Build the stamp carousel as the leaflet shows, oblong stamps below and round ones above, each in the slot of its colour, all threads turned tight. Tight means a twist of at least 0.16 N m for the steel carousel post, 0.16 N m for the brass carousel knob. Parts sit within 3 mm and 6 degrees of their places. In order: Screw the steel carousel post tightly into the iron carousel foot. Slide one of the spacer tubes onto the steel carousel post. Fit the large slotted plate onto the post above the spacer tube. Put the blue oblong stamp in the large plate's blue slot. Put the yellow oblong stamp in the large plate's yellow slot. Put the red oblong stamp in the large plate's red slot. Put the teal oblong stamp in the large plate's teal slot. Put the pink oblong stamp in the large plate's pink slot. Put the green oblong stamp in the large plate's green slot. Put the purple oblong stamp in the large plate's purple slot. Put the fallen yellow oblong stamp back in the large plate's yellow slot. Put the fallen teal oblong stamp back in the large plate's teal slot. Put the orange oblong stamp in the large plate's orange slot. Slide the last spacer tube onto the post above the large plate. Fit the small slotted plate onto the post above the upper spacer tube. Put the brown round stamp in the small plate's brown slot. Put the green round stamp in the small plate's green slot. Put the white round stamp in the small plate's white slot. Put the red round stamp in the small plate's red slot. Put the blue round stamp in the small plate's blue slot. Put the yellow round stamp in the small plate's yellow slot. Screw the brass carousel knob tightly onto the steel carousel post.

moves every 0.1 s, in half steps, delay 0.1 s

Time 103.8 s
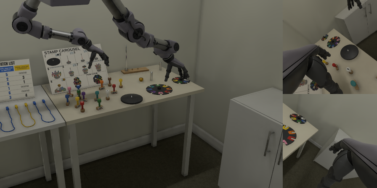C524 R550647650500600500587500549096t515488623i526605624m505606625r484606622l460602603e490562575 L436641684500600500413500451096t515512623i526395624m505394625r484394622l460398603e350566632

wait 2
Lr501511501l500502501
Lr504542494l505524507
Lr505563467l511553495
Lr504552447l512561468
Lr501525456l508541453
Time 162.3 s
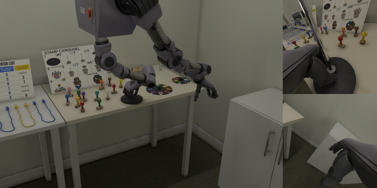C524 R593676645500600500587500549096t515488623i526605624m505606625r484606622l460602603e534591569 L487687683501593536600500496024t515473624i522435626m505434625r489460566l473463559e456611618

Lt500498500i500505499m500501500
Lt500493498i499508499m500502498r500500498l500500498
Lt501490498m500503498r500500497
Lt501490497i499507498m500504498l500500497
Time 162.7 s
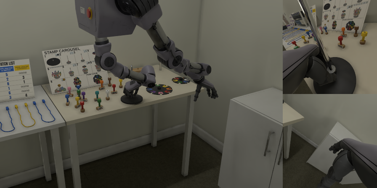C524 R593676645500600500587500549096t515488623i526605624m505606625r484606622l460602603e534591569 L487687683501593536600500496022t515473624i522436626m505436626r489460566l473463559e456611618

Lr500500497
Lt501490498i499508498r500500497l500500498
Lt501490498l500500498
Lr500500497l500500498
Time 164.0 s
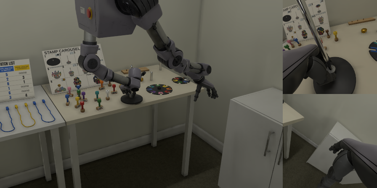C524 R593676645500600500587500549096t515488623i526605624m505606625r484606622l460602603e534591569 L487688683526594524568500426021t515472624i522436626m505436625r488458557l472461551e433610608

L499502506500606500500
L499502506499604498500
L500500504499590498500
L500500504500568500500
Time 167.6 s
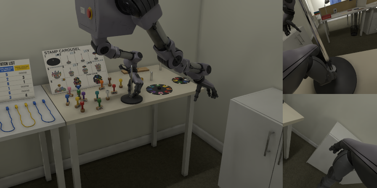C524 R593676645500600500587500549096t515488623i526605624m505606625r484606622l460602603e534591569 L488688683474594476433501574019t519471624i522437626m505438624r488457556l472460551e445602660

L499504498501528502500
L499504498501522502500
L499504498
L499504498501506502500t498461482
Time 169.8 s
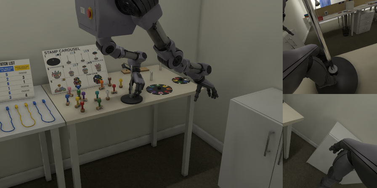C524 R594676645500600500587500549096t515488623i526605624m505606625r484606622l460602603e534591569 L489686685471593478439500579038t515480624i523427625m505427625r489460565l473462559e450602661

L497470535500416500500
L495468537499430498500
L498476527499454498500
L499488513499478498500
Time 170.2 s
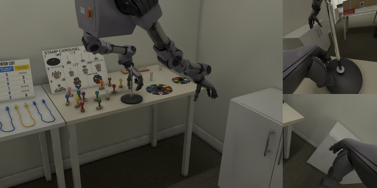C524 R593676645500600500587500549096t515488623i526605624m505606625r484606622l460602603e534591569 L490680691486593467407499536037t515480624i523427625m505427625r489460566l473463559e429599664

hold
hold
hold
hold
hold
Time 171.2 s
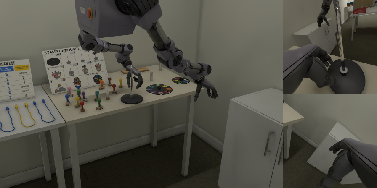C524 R594676645500600500587500549096t515488623i526605624m505606625r484606622l460602603e534591569 L490678693490593465404500527037t515480624i523427625m505427625r489460566l473463559e426597665

L513488554513484499500t500500501i500501500m500501500
L517482579518478498500t500491499i500505499m500504499r500500499
L520478591523474499500t500499500i500502500m500501500r500500501
L522476598525472498500t500497500r500500501
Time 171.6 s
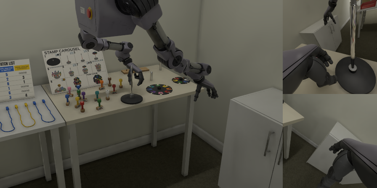C524 R593676645500600500587500549096t515488623i526605624m505606625r484606622l460602603e534591569 L493676703494596472402499517034t515478625i523429625m505429625r489460566l473463559e426595668

L521478596525474498500t501489498i500505499m500505499r500500499l500499499
L520478599525472498500t500501500i500499500m500501500r500500499l500500501
L523478595523472499500t500502500i500499500l500500501
L517482579521478499500r500500501
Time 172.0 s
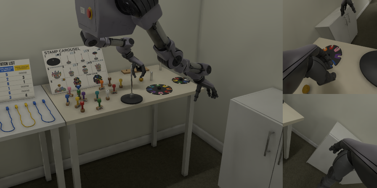C524 R593676645500600500587500549096t515488623i526605624m505606625r484606622l460602603e534591569 L498671725499599489400499497022t516470623i522433625m505432624r489460565l473462559e429593672

L515488557516484499500
L508496531
hold
L500500500503500501500
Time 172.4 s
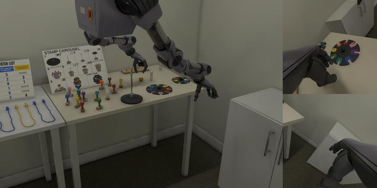C524 R593676645500600500587500549096t515488623i526605624m505606625r484606622l460602603e534591569 L501668738500600499401500484030t515476624i523430625m505431625r489460566l473463560e434592674

L499500498
hold
hold
hold
hold
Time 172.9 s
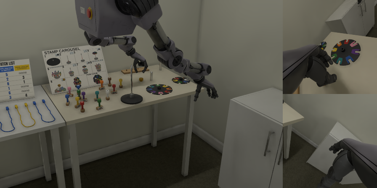C524 R593676645500600500587500549096t515488623i526605624m505606625r484606622l460602603e534591569 L501668738500600500401500484030t515476624i523430625m505431625r489460566l473463560e434593674

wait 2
B504502500
B514507500
B527514500
B540520500
L504496507 B548523500
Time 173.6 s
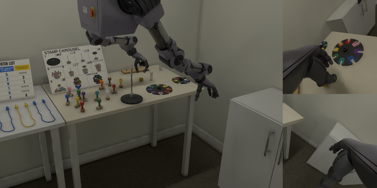C524 R597676649500600500587500549096t515488623i526605624m505606625r484606622l460602603e537591574 L504669743500600500401500484030t515476624i523430625m505431625r489460566l473463560e437593679

B550525501
B548524501
B542521500
B531516500
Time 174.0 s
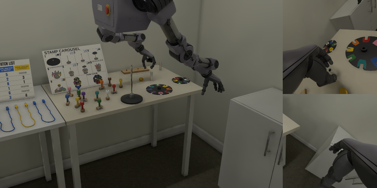C524 R610676670500600500587500549096t515488623i526605624m505606625r484606622l460602603e550591594 L517668763500600501401500484030t515476624i523430625m505431625r489460566l473463560e450593698

B517509500
hold
hold
hold
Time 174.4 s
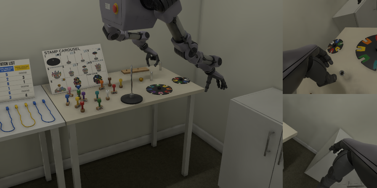C524 R616676678500600500587500549096t515488623i526605624m505606625r484606622l460602603e556591602 L523668772500600500401500484030t515476624i523430625m505431625r489460566l473463560e456593707

hold
L501498502
hold
hold
hold
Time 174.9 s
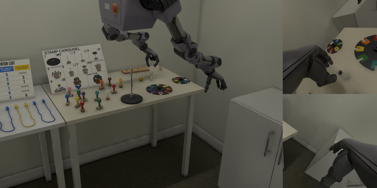C524 R615676677500600500587500549096t515488623i526605624m505606625r484606622l460602603e555591602 L522668771500600500401500484030t515476624i523430625m505431625r489460566l473463560e455593706

L498520494
L499542487
L499552484
L500550488
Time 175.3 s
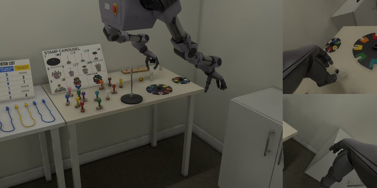C524 R615676677500600500587500549096t515488623i526605624m505606625r484606622l460602603e555591602 L522674769500600500401500484030t515476624i523430625m505431625r489460566l473463560e457594705

L500540496500500500500
L501532497
L500516500
L499506498
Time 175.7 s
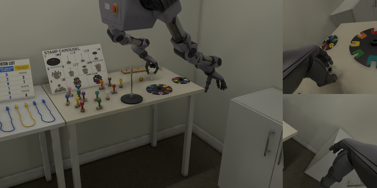C524 R615676677500600500587500549096t515488623i526605624m505606625r484606622l460602603e555591602 L522682768500600500401500484030t515476624i523430625m505431625r489460566l473463560e463595704

hold
Lt500497500i500503500m500503500
Lt500496500i500504500m500504500
Lt500496500i500504500
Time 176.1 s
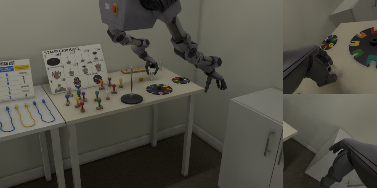C524 R615676677500600500587500549096t515488623i526605624m505606625r484606622l460602603e555591602 L522682768500600500401500484030t515475624i522431625m505431625r489460566l473463560e464595704

Lt500496500i500504500m500504500
Lt500497500i500504500m500504500
Lt500497500i500504500m500504500
Lt500497500i500504500m500504500
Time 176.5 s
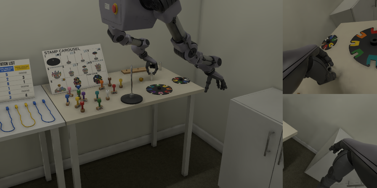C524 R615676677500600500587500549096t515488623i526605624m505606625r484606622l460602603e556591602 L522682768500600500401500484019t515470624i522436625m505436625r489460566l473463560e464595704

Lt500497500i500504500m500504500
Lt500496500i500505500m500502500
Lt500501500i500505500m500499500
Lt500498499i500501499m500501499
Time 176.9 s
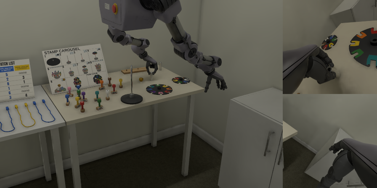C524 R615676677500600500587500549096t515488623i526605624m505606625r484606622l460602603e556591602 L522682768500600500401500484014t515469625i522441626m505439625r489460566l473463560e464595704

Lt500493498i500502499m500504499r500500498l500500499
Lt501490498m500505499r500500497l500500497
Lt500493498m500503499
Li500502499m500504498r500500497
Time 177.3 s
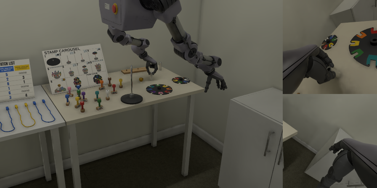C524 R615676677500600500587500549096t515488623i526605624m505606625r484606622l460602603e556591602 L522682768500600500401500484012t515468624i521441625m505440625r489460565l473463559e464595704

Lt500493498i500503499r500500497l500500498
Lm500505498l500500498
Lr500500497l500500498
Ll500500498
Lt501492498r500499497l500499498
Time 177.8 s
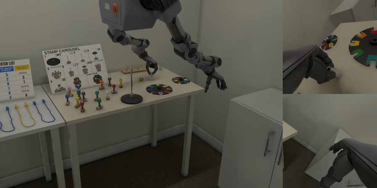C524 R615676677500600500587500549096t515488623i526605624m505606625r484606622l460602603e556591602 L522682768500600500401500484012t515467624i521442625m505440625r489460561l473463555e464595704

Li500503499r500499497l500499498
Lm500505498l500499498
Lr500499498l500499498
Lt500492498
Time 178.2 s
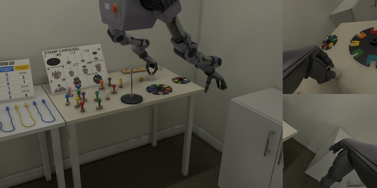C524 R615676677500600500587500549096t515488623i526605624m505606625r484606622l460602603e556591602 L522682768500600500401500484012t516467624i521442625m505440625r488459557l473461553e464595704

Lt500491498m500506498r500498499l500499499
Ll500499499
L500498500
L499486498
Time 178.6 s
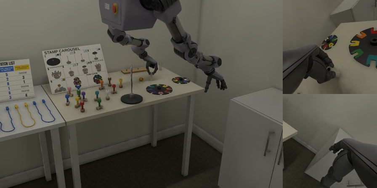C524 R615676677500600500587500549096t515488623i526605624m505606625r484606622l460602603e556591602 L522682768500600500401500484011t515467624i521442625m505440625r488457556l472460551e464595704

L499472498t501493498m500505498
L498464501
L499466503i500502499
L500480500
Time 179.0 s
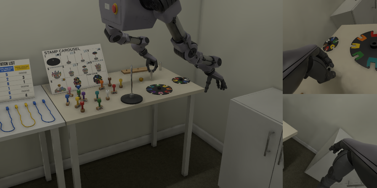C524 R615676677500600500587500549096t515488623i526605624m505606625r484606622l460602603e556591602 L522677768500600500401500484012t516467624i521442625m505440625r488457556l472460551e459595704

Lt500494498
Lr500500501l500500501
L501498502
Li500502500r500501501
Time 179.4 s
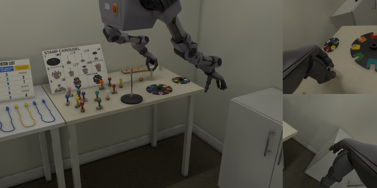C524 R615676677500600500587500549096t515488623i526605624m505606625r484606622l460602603e556591602 L522675767500600500401500484012t516467624i521442625m505440625r488457556l472460551e457595704

R500492500e500492500 L500490500e500492500
R500478500e500476500 L500478500e500476500
R500462500e497464499 L498462501e500462500
R500450500e492462498 L501450502e496456500
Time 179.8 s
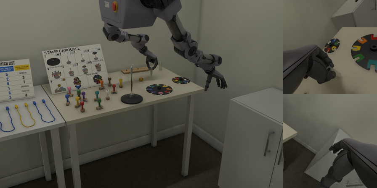C524 R615672677500600500587500549096t515488623i526605624m505606625r484606622l460602603e555589602 L522672768500600500401500484012t516467624i521441625m505440625r488458557l472460552e457593704

R500446500e491464496 L500448500e493454500
R497452499e493464497 L500452500e496458500
R500454500e497460499 L500456500e497458499
R500460500e503456501 L500460500e500458500
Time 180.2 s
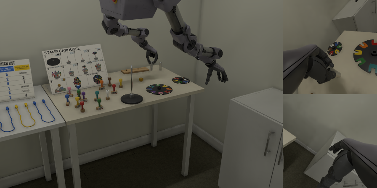C524 R615661677500600500587500549096t515488623i526605624m505606625r484606622l460602603e554581601 L522661768500600500401500484012t516467624i521441625m505440625r488458557l472460552e456583704

R501460502e503456501 L500460500e500458500
R500462500e503458501 L500460500e500460500
R500464500e503456501 L500462500e503460501
R500472500e512450504 L500472500e511462498
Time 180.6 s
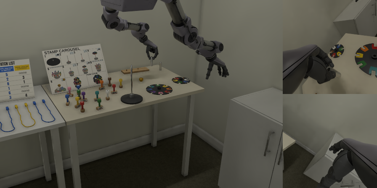C524 R615654677500600500587500549096t515488623i526605624m505606625r484606622l460602603e554572601 L522653768500600500401500484012t516467624i521441625m505440625r488458557l472460552e456574704

Re512468504 Le509478499
hold
hold
R500498500
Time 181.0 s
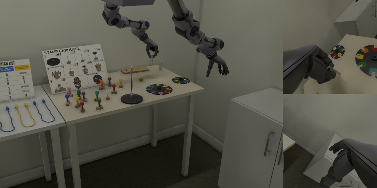C524 R615651677500600500587500549096t515488623i526605624m505606625r484606622l460602603e556565602 L522650768500600500401500484012t516467624i521441625m505440625r488458557l472460552e457569704

hold
L498498497
L490490478500498500500
L480482454500496500500t499494498
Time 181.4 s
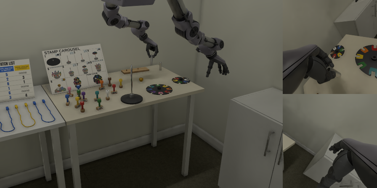C524 R615650677500600500587500549096t515488623i526605624m505606625r484606622l460602603e555566602 L522650767500600500401500484012t516467624i521441625m505440625r488458557l472460552e457569704

L468476428500496500500
L464470414500494500500
L463466409499494498500
L464466407499494498500
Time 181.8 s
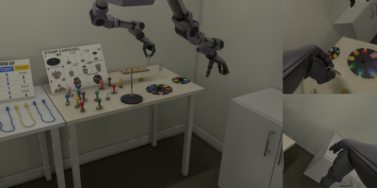C524 R615651677500600500587500549096t515488623i526605624m505606625r484606622l460602603e555566602 L515644752499600501402500480012t515468624i521442625m505440625r488458557l472460552e438569697

L461466406
L461466406498494501500
L462466408497494499500
L462466408499494498500
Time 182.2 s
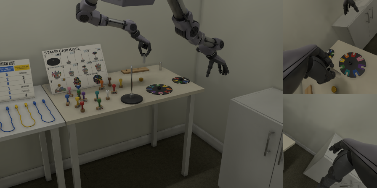C524 R615650677500600500587500549096t515488623i526605624m505606625r484606622l460602603e555566602 L507636732500600500403500476012t515468624i521442625m505440625r488458557l472460552e419562690

L462466408500494500500
L463468409498494501500
L463468409498494501500
L460468407500494500500
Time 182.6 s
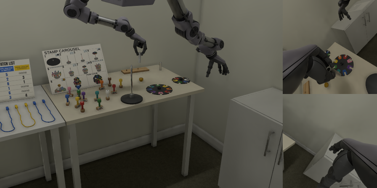C524 R615650677500600500587500549096t515488623i526605624m505606625r484606622l460602603e555566602 L500630715500600500404500472012t515468624i521442625m505440625r488458557l472460552e405554680

L462468411499496498500
L464468414497496499500t501494499m500505497
L471474428498496501500
L480482446500496500500
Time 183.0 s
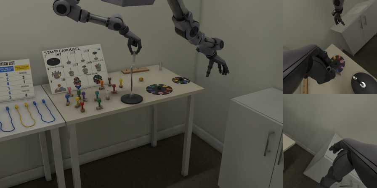C524 R615650677500600500587500549096t515488623i526605624m505606625r484606622l460602603e555566602 L492622695500600500405500468012t515468624i521442625m505440625r488458557l472460552e396549662

L489490471
hold
L500500500
hold
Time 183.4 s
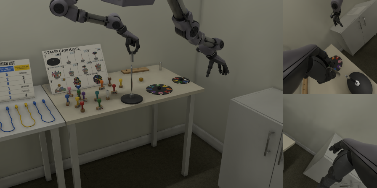C524 R615650677500600500587500549096t515488623i526605624m505606625r484606622l460602603e555566602 L489620688500600500406500467012t515468624i521442625m505440624r488458557l472460552e395547650

hold
L497504481496500500500
L493508464491500501500
L496514467
L499520487
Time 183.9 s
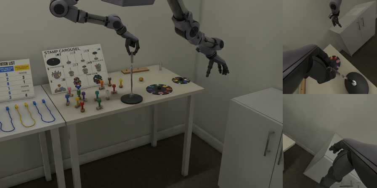C524 R615650677500600500587500549096t515488623i526605624m505606625r484606622l460602603e555566602 L488621684500600497406499467012t515468624i521442625m505440624r488458557l472460552e396548644

L501522497498500501500
L500522500
L498524501
L498530501
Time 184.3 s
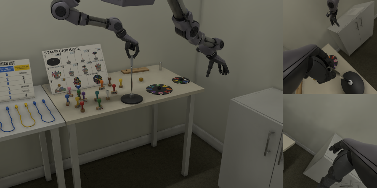C524 R615650677500600500587500549096t515488623i526605624m505606625r484606622l460602603e555566602 L488625682499600496406498467012t515468624i521442625m505440624r488458557l472460552e398551640

L498540501496500498500
L499546503488500496500
L500552504479500492500
L499556506469500489500
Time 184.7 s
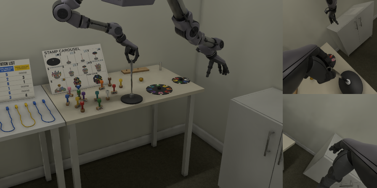C524 R615650677500600500587500549096t515488623i526605624m505606625r484606622l460602603e555566602 L488633682501600492406498467012t515468624i521442625m505440624r488458557l472460552e400553642

L497558507464500488500
L495558508466498488500
L499562506476498492500m500503499
L499570503485500495500
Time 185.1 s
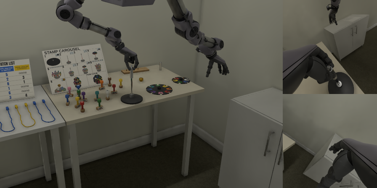C524 R615650677500600500587500549096t515488623i526605624m505606625r484606622l460602603e555566602 L488646683509595469406498467012t515468624i521442625m505440624r488458557l472460552e401555659

L498576501493500497500
L500578500
L501570497
L499556498
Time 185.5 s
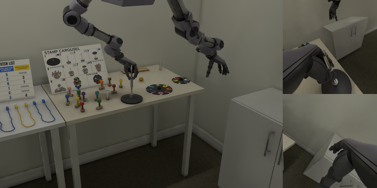C524 R615650677500600500587500549096t515488623i526605624m505606625r484606622l460602603e555566602 L488662683512592463406499467012t515468624i521442625m505440624r488458557l472460552e409564660

L497540499
L500526500t500495499i500501500m500503500
L500512500t500498500m500501500
L500504500t500501500i500499500m500500499
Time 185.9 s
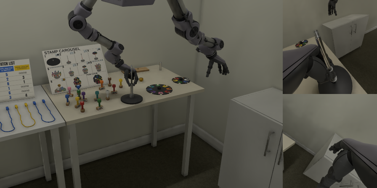C524 R615650677500600500587500549096t515488623i526605624m505606625r484606622l460602603e555566602 L488671683512592463406499467012t515468624i521442625m505440624r488458557l472460552e414569659

Lm500499500
Lt500501500i500498500m500499500
Lt500501500m500499500
Lt500503500i500497500m500497500
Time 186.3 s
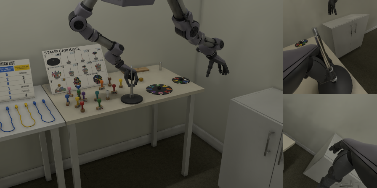C524 R615650677500600500587500549096t515488623i526605624m505606625r484606622l460602603e555566602 L488672683512592463406498467015t515470625i522441625m505439625r488458557l472460552e415569659

Lt500506500i501492500m500493500r500501503l500501502
Lt500506500i501491500m500492501r500501505l500501504
Lm500495501r500501505l500501505
Lr500501505l500501505
